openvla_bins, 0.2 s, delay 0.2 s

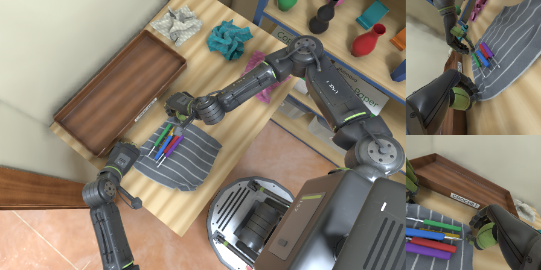R -97 -64 949, -19 36 92, -68 -72 14, 22, tips 14 28 124, 21 66 126, 4 65 125, -13 66 122, -27 68 109. L -241 71 921, -22 1 98, -54 83 -13, 0, tips 16 -42 123, 22 -55 125, 4 -54 125, -13 -50 122, -28 -52 110. Base. Camera 933, 1 -25 -97

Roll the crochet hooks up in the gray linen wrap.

126 124 116 129 128 124 72 129 128 128 128 129 128 128 129 128 128 129 128 128 129 128 128 128 128 128 128 128 1 128 128 128 128 128 128 128 128 128 128 128 128 128 128 128 128 128 128
